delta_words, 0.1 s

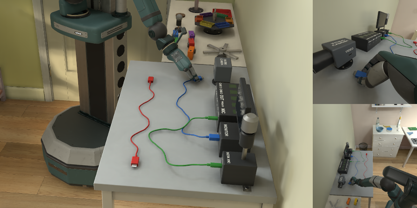R 182 781 1445, 60 79 11, 19 0 -98, 8, tips 15 29 124, 15 62 125, 7 44 70. Base. Camera 796, 2 53 85, 100 -3 0

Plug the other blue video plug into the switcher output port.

R right 1 down 2 near 3 tipaway 2 cw 7 tipright 11 close 8t500504499i500497499m500500500 B500500500
